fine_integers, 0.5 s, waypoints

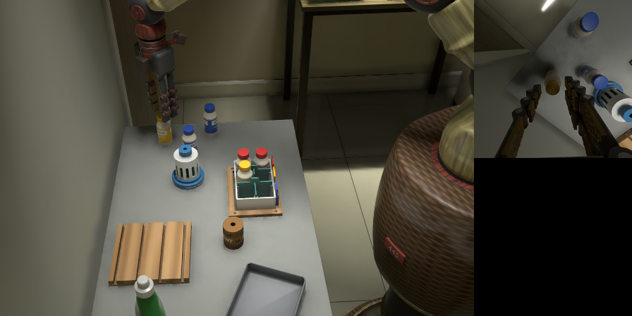R 495 -586 112, 0 0 -100, -36 93 0, 43. Base. Camera 797 497 914, -32 -68 -66, -90 44 -2
49547,-58552,11213,5738,-30877,-48,4250,0,0,0

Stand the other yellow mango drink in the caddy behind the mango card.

49563,-58552,10063,5738,-30894,4,3651,12,-29,0
